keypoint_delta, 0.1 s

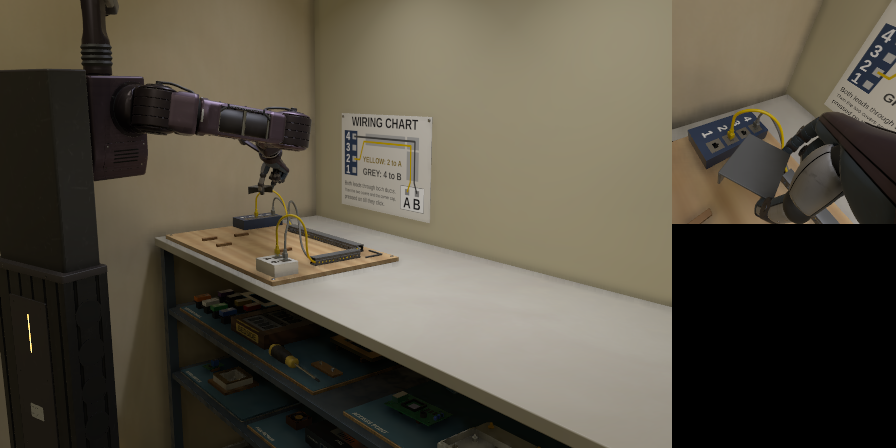R -203 281 1942, -30 94 17, 48 -1 88, 32, tips 13 8 104, 13 67 105, 5 38 52, -9 35 47, -18 35 43. Base. Camera 1287, 0 20 98, 100 0 0

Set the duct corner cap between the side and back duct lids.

R500500500508500513493500486t501516498i501484497m500500500r500500500l500500500 B500501495
